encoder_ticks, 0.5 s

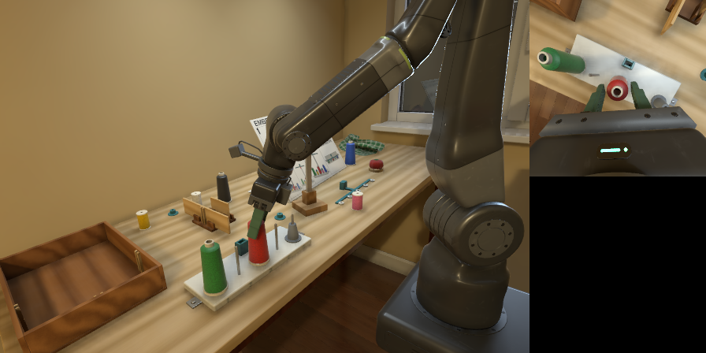R joints -44 14 113 -8 35 20, 401 212 104, 29 17 -94, 49 -87 -1, 47. Torso joints 330. Base. Camera -32 606 419, 67 -66 -33, -72 -69 -7
1552,2202,3329,1957,2443,2281,47,330,0,0,2048

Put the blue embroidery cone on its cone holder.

1589,2110,3294,1981,2564,2240,47,330,0,0,2048
